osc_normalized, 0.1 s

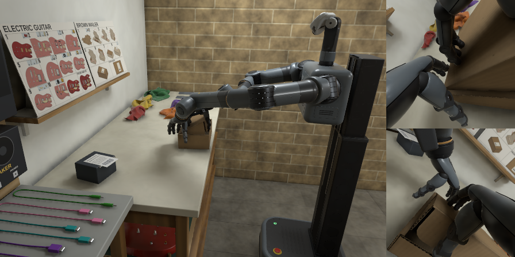R 628 91 952, 20 2 -98, 97 14 20, 88, tips 17 -18 119, 27 85 125, 6 87 125, -16 81 121. L 697 146 905, -1 -7 -100, -63 78 -5, 96, tips 17 13 122, 29 -107 123, 6 -107 124, -18 -107 121. Base. Camera 364 1425 1465, 19 -91 -37, -98 -21 2

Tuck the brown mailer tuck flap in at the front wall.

[0.002, 0.000, 0.005, 0.000, -0.026, 0.005, -0.51, 0.000, 0.000, 0.000, 0.000, 0.000, 0.000, 0.000, 0.000, 0.000, 0.000, 0.000, 0.000, 0.000, 0.000, 0.000, 0.000, 0.000, 0.000, -1.00, 0.000, 0.000, 0.000, 0.000, 0.000, 0.000, 0.000, 0.000, 0.000, 0.000, 0.000, 0.000, 0.000, 0.000, 0.000]
